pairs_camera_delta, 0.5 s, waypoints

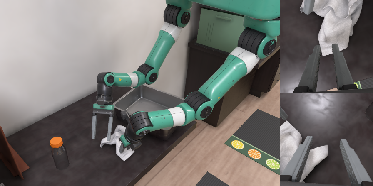R -162 185 1004, -8 100 -3, -99 -7 10, 54. L -61 224 960, -26 52 81, 82 -32 48, 22. Base. Camera 1524, 0 -83 -56

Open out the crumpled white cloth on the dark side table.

R: position x=-2 y=+29 z=+15 rotation rx=+0.0 ry=+0.1 rz=-0.2 | L: position x=+0 y=+26 z=+18 rotation rx=+0.0 ry=-0.5 rz=-0.3 | base forward=+0 left=+0 turn_left=+0.0
